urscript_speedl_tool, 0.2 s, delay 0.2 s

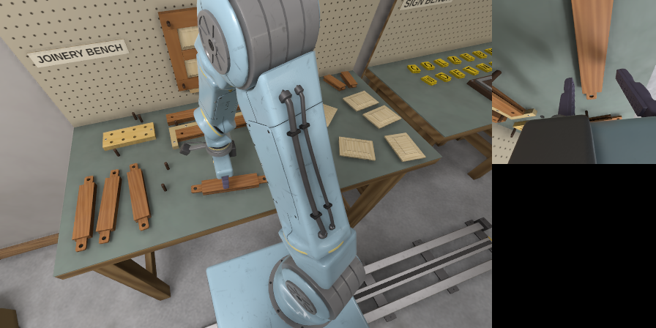R -72 575 412, -1 100 0, 24 0 -97, 57. Base. Camera 634, 0 80 59, 100 0 0

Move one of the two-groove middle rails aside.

speedl(in_tool([0.005, 0.006, 0.005, 0.00, 0.00, 0.00]), a=5)
rq_move(53)
set_base([0.000, 0.000, 0.00])
